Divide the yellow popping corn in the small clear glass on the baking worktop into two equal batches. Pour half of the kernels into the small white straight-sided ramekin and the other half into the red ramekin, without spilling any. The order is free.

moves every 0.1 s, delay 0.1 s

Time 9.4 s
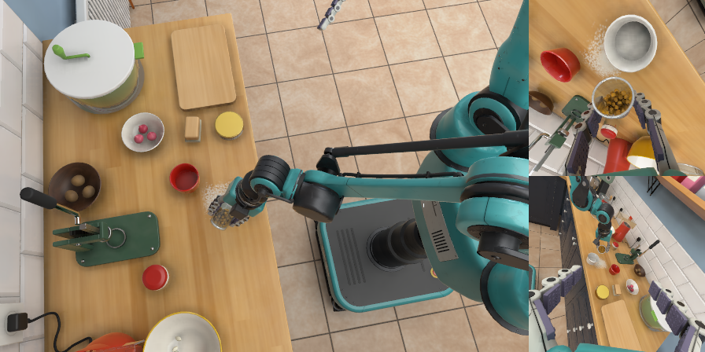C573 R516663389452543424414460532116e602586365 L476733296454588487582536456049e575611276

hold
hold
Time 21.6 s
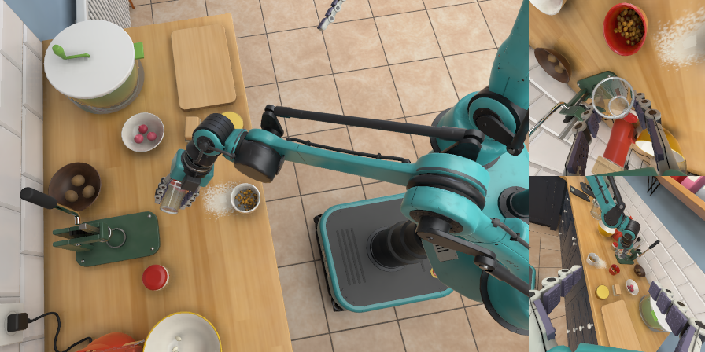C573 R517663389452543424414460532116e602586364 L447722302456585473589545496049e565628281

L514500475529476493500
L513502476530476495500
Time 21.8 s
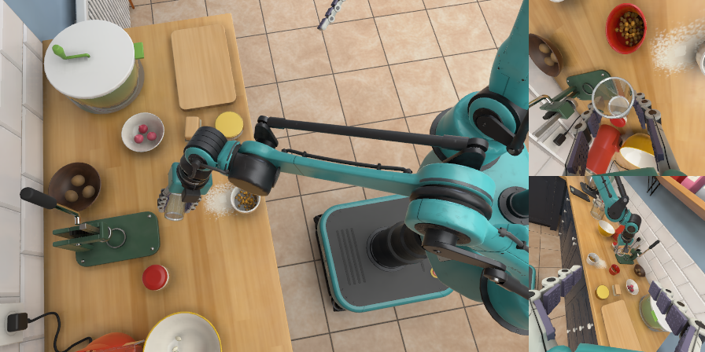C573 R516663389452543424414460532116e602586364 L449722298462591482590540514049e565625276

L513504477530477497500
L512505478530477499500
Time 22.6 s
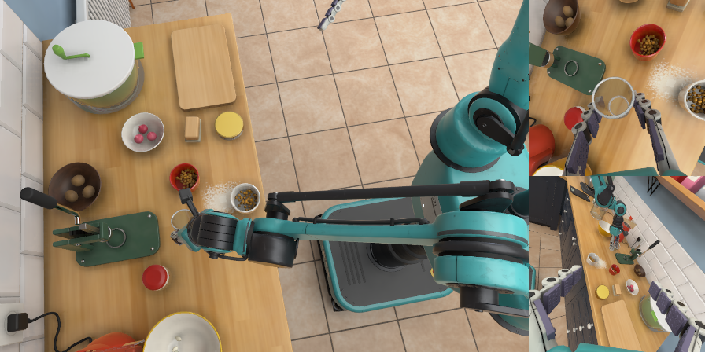C573 R517663389452543424414460532116e602586365 L454728286456587522566515574049e567616260

L506513488525479510500
L506521487520483509500
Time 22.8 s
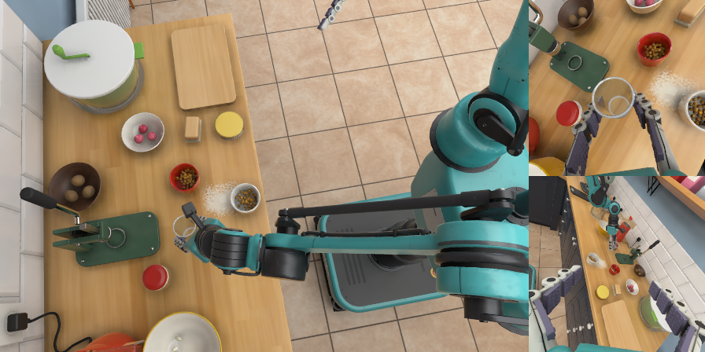C573 R517663389452543424414460532116e602586365 L455731285448581528556507583049e567616258

L507530487514488507500
L506535489
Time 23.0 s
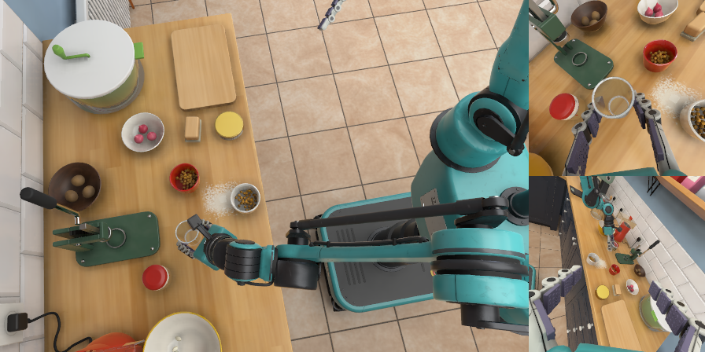C573 R517663389452543424414460532116e602586365 L456735283442576531549502587049e565619256

L504535492
L503527495
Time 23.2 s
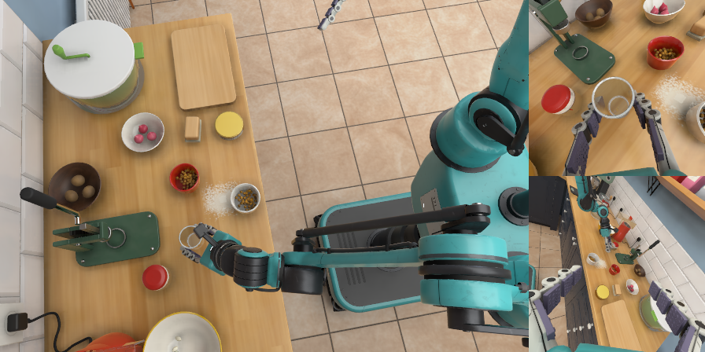C573 R516663389452543424414460532116e602586365 L457741281440574531547500589049e562623256

L502518498
L502509499
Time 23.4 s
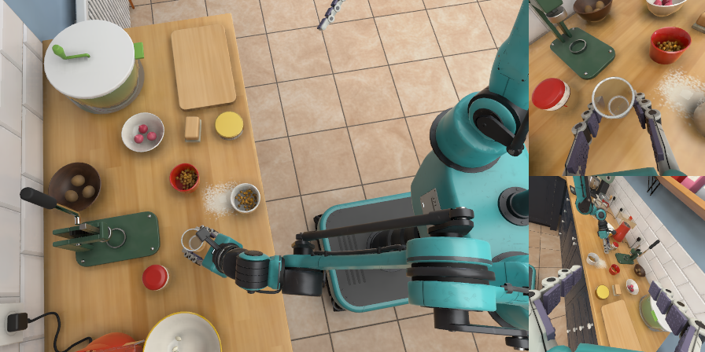C573 R516663389452543424414460532116e602586365 L457745281440574531546500589049e560626256

hold
hold
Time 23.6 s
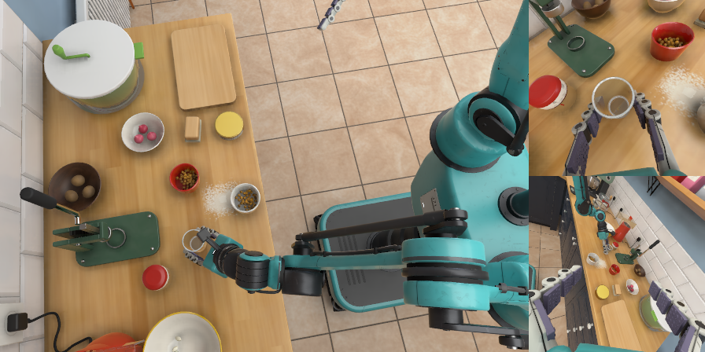C573 R516663389452543424414460532116e602586365 L457746281440574531546500589049e560627256

hold
hold
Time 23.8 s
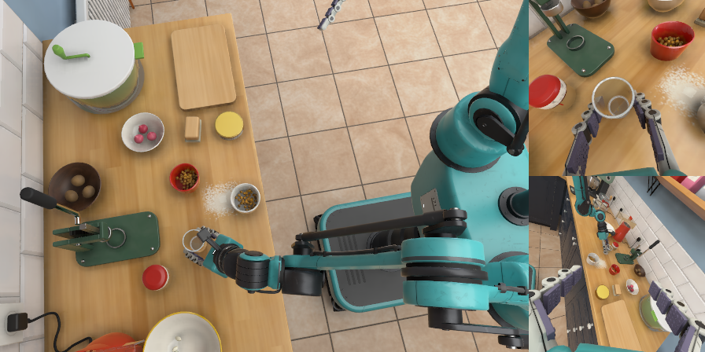C573 R517663389452543424414460532116e602586365 L457746281440574531546500589049e560627256

L501499499500500500540
hold
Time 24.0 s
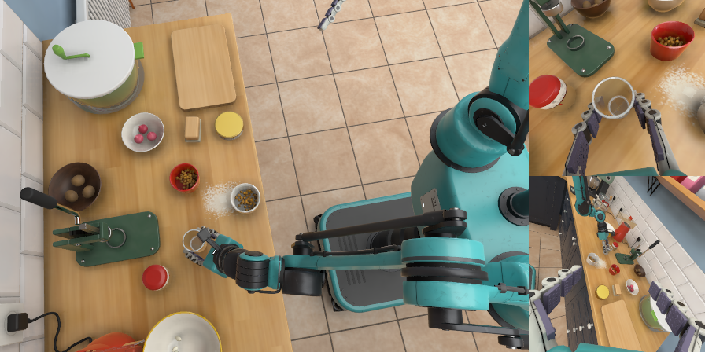C573 R517663389452543424414460532116e602586365 L457746281440574531546500589049e560627256

hold
hold
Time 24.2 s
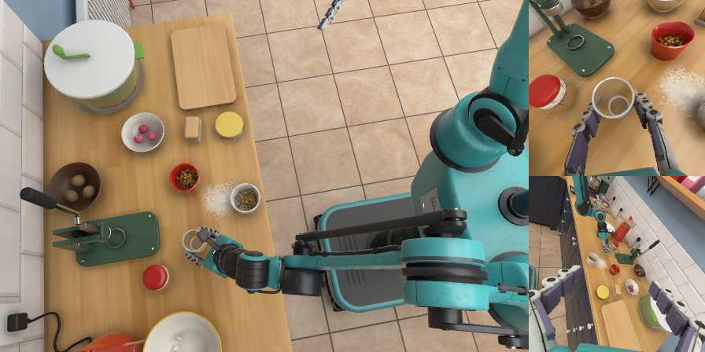C573 R517663389452543424414460532116e602586365 L457746281441574531546500589070e560627256

hold
hold
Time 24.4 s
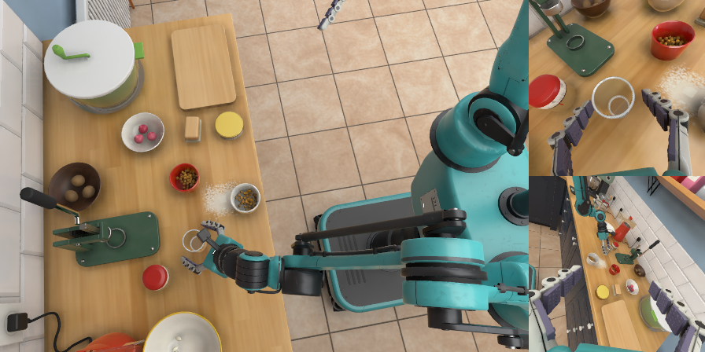C573 R517663389452543424414460532116e602586365 L457747281441574531546500589090e560627256

hold
hold
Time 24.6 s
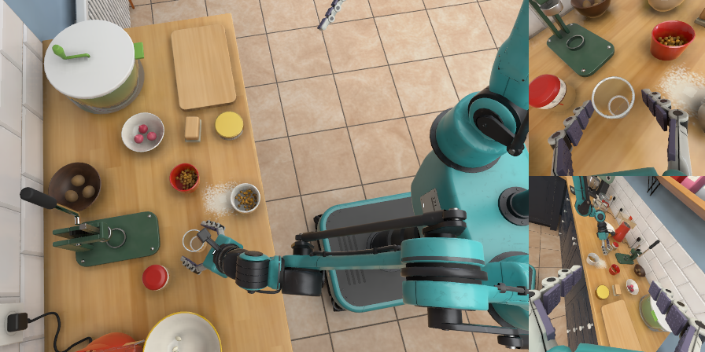C573 R517663389452543424414460532116e602586365 L457747281441574531546500589090e560627256

L504494498
L508486495
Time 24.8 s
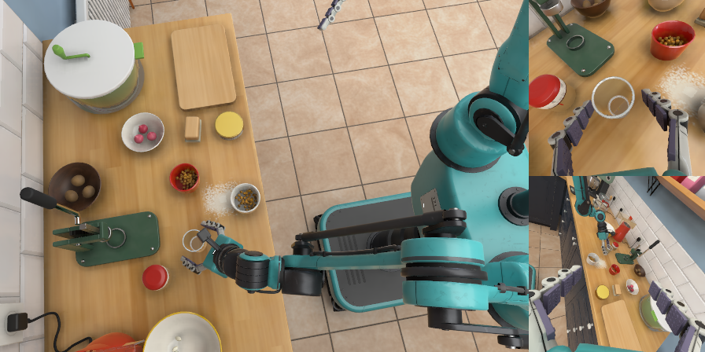C573 R517663389452543424414460532116e602586365 L457746281441574531546500589090e560627256

L515474491
L523460487
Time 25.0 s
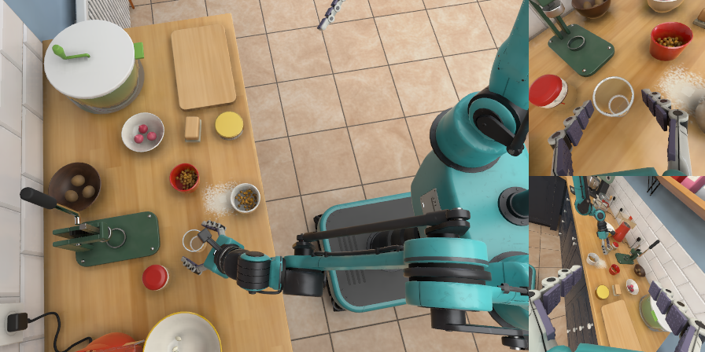C573 R516663389452543424414460532116e602586365 L459744280441574531546500589090e562624255

L530450484
L534443481
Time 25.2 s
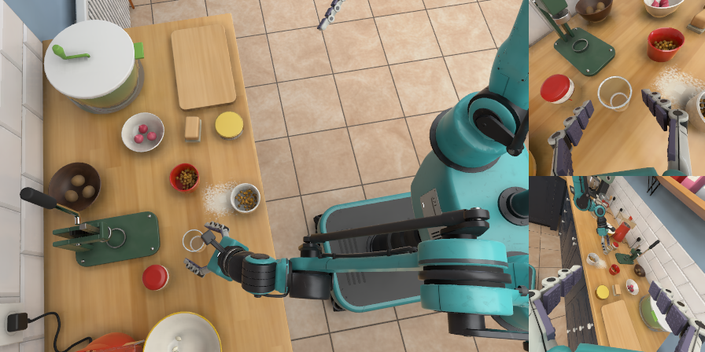C573 R516663389452543424414460532116e602586365 L463736278441574531546500589090e566617254

L534444481
L531448482
